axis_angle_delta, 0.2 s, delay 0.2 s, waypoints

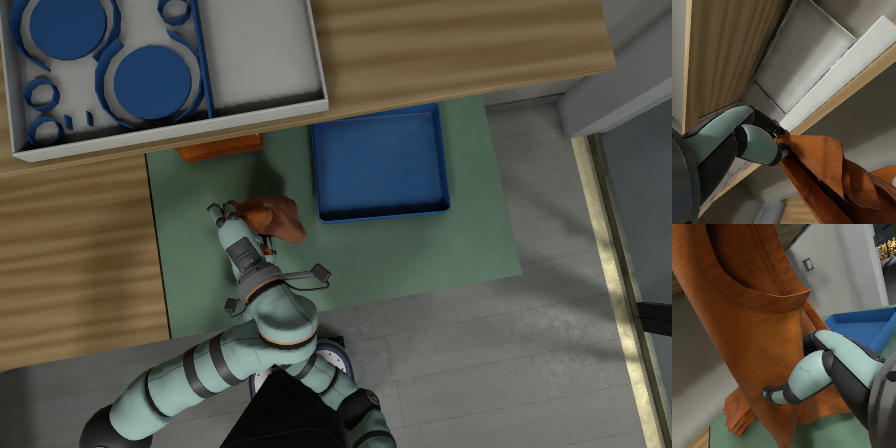R 594 -22 249, 85 46 -24, 48 -88 0, 40, tips 13 13 104, 17 65 105, 3 66 105. L 598 -60 571, 58 27 -77, -70 -32 -64, 0, tips 13 -41 102, 18 -48 106, 3 -45 103. Base. Camera 479 -200 1244, 11 -2 -99, -17 -98 0

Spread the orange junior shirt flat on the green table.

right position: -0.1 0.0 0.0; rotation: -0.21 -0.22 0.95 0.8; gripper: 3.9; thumb: 0.0 0.0 0.0; index: 0.0 0.1 0.0; middle: 0.0 0.0 0.0
left position: 0.0 0.0 0.0; thumb: 0.4 -2.6 -1.7; index: -0.2 2.4 -1.3; middle: 0.1 0.8 -0.4
base: 0.1 0.0 0.0
